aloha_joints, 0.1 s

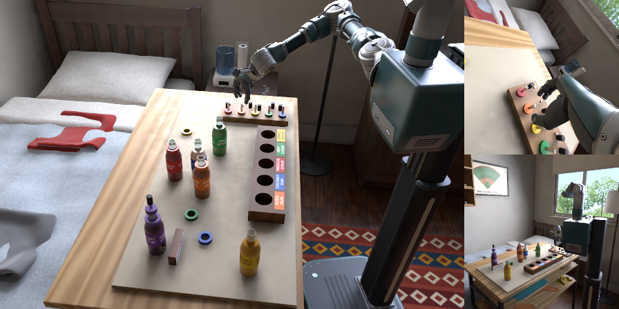R joints 60 93 -82 113 44 -73 101, 406 -507 115, 0 0 -100, 40 -92 0, 41, tips 15 19 125, 24 75 126, 6 75 126, -10 40 66, -21 39 59. Torso joints 719. Base. Camera 630 845 934, -11 -77 -63, -99 13 2
[1.049, 1.621, -1.423, 1.972, 0.762, -1.269, 1.757, 0.43, 0.015, 0.019, 0.125, 0.024, 0.075, 0.126, 0.006, 0.075, 0.126, -0.010, 0.040, 0.066, -0.021, 0.039, 0.059, 0.719, 0.000, 0.000, 0.000]

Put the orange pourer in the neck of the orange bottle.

[1.043, 1.616, -1.428, 1.963, 0.757, -1.260, 1.762, 0.43, 0.015, 0.019, 0.125, 0.024, 0.075, 0.126, 0.006, 0.075, 0.126, -0.010, 0.040, 0.066, -0.021, 0.040, 0.059, 0.719, 0.000, 0.000, 0.000]
